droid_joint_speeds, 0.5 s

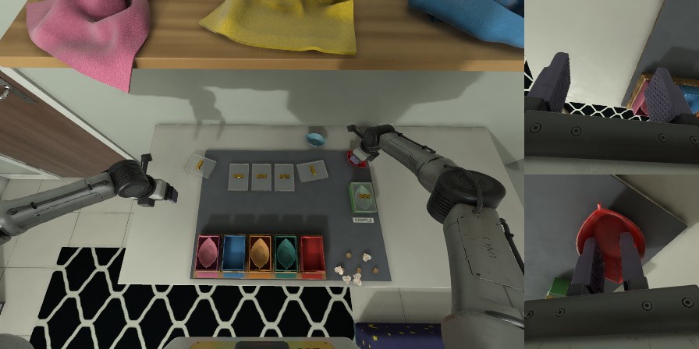R joints 62 35 -100 44 92 -55 -29, 595 -401 44, 0 0 -100, 64 -77 0, 20. L joints 63 66 -95 116 65 -69 55, 392 335 167, 0 0 -100, -1 -100 0, 81. Torso joints 500. Base. Head 0 69. Camera 216 0 823, 36 0 -93, 0 -100 0

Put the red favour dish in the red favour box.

[0.00, 0.00, 0.00, 0.00, 0.00, 0.00, -0.01, 0.67, 0.00, 0.00, 0.00, 0.00, 0.00, 0.00, 0.00, 0.14, 0.000, 0.000, 0.000, 0.000, 0.00, 0.00]
